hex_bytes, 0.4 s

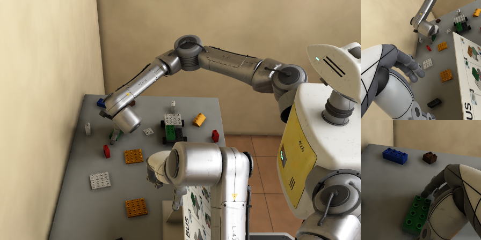R -189 1060 1114, -39 91 12, 30 1 96, 58, tips 10 -2 133, 16 97 136, 7 47 80, -11 44 71. L 13 706 557, 0 100 0, 48 0 -88, 67, tips 12 -9 134, 25 -92 136, 7 -92 135, -11 -43 71. Base. Camera 1076, 4 66 75, 100 -6 0

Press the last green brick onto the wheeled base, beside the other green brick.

8247FA7B28008008007F180482180A8008008008008008008008008008008008008008008005B1800800800800800800800800800800800800800800800
